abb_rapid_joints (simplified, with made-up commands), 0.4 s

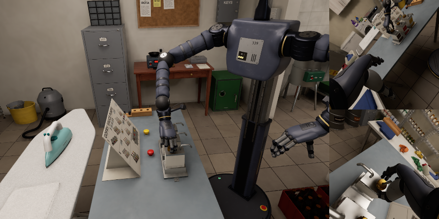R joints 64 33 -97 77 88 -30 -26, 558 -91 153, 1 -1 -100, 45 89 0, 39, tips 15 20 124, 24 73 125, 7 74 125, -10 40 66, -22 39 59. L joints 74 91 -91 109 113 -46 -51, 420 381 327, 0 0 -100, -57 82 0, 96, tips 15 12 123, 21 -106 124, 4 -106 125, -13 -107 122, -28 -104 102. Torso joints 935. Base. Camera 1128 551 807, -57 -68 -46, -76 65 -2
T_ROB_R: MoveAbsJ [63.8,33.0,-97.2,76.8,88.2,-29.8,-25.9], v10, fine, tool0;
T_ROB_R: g_MoveTo 38.9;
T_ROB_R: Set_thumb [15.3,19.9,124.3];
T_ROB_R: Set_index [24.0,73.3,124.9];
T_ROB_R: Set_middle [6.5,74.3,125.1];
T_ROB_R: Set_ring [-9.8,40.3,65.7];
T_ROB_R: Set_little [-21.6,39.4,59.2];
T_ROB_L: MoveAbsJ [73.7,90.6,-90.9,109.3,113.5,-46.1,-50.9], v10, fine, tool0;
T_ROB_L: g_MoveTo 96.0;
T_ROB_L: Set_thumb [15.1,12.0,123.1];
T_ROB_L: Set_index [21.1,-105.7,124.2];
T_ROB_L: Set_middle [4.0,-106.2,125.3];
T_ROB_L: Set_ring [-12.5,-106.9,121.5];
T_ROB_L: Set_little [-28.1,-104.4,102.2];
Set_torso [935.4];
Set_base [0.0,0.0,0.0];

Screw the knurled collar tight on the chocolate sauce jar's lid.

T_ROB_R: MoveAbsJ [63.7,33.0,-97.0,76.7,88.3,-29.9,-26.0], v10, fine, tool0;
T_ROB_R: g_MoveTo 30.1;
T_ROB_R: Set_thumb [15.3,24.9,124.3];
T_ROB_R: Set_index [24.0,69.3,124.9];
T_ROB_R: Set_middle [6.5,69.3,125.1];
T_ROB_R: Set_ring [-9.9,40.0,65.0];
T_ROB_R: Set_little [-21.4,39.4,59.3];
